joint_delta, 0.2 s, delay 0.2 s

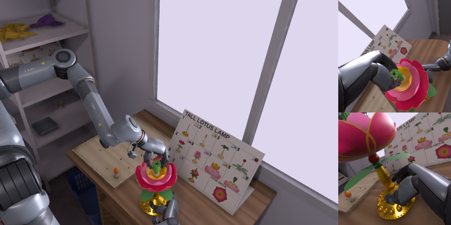R joints 1 24 5 79 103 -63 -26, 514 -220 43, -3 91 -42, 98 12 19, 49, tips 22 16 124, 26 77 124, 6 85 125, -13 41 61. L joints 100 19 -99 97 56 -59 93, 514 -200 240, 1 1 -100, -92 39 0, 24, tips 18 -29 123, 26 -69 125, 6 -68 124, -13 -42 57. Torso joints 760. Base. Camera 65 -761 1034, 53 60 -60, 77 -64 5

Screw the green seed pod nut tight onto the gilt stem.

R505499495485493500497485t495505499i500500500m500492500r500500500 L497518496501507568414485t503466485i498521494m500517493r500501501 B500500500
